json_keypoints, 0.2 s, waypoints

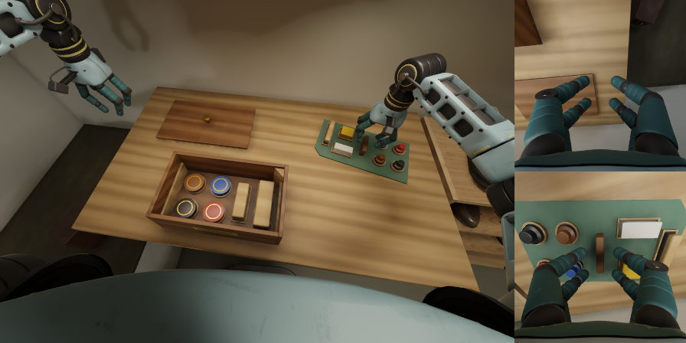R 554 -314 861, 0 0 -100, 31 95 0, 35, tips 19 -25 130, 19 26 131, -19 26 131, -19 -25 131. L 512 418 976, 0 0 -100, 17 99 0, 28, tips 19 22 131, 19 -22 131, -19 -21 131, -19 22 131. Base. Camera 121 6 1353, 50 4 -87, 8 -100 0
{"right": {"points": [553.6, -313.9, 980.7, 545.1, -339.9, 860.7, 562.4, -287.8, 860.7], "thumb": [18.7, -25.5, 130.5], "index": [18.6, 25.5, 130.8], "middle": [-18.6, 25.5, 130.6], "ring": [-18.6, -25.4, 130.8]}, "left": {"points": [511.5, 418.3, 1095.8, 515.9, 441.8, 975.8, 507.8, 394.9, 975.8], "thumb": [18.5, 21.9, 130.7], "index": [18.6, -21.9, 130.8], "middle": [-18.6, -21.2, 130.5], "ring": [-18.6, 21.6, 130.8]}, "base": [0.0, 0.0, 0.000]}

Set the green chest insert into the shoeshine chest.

{"right": {"points": [553.1, -313.9, 976.1, 544.6, -339.9, 856.0, 561.9, -287.5, 856.1], "index": [18.6, 26.0, 130.8], "middle": [-18.6, 25.6, 130.5], "ring": [-18.6, -26.1, 130.7]}, "left": {"points": [511.7, 418.3, 1095.6, 515.9, 442.0, 975.7, 507.9, 395.0, 975.6], "thumb": [18.5, 22.3, 130.7], "index": [18.6, -22.0, 130.3], "middle": [-18.6, -21.5, 130.6], "ring": [-18.6, 21.9, 130.9]}, "base": [0.0, -0.2, 0.000]}
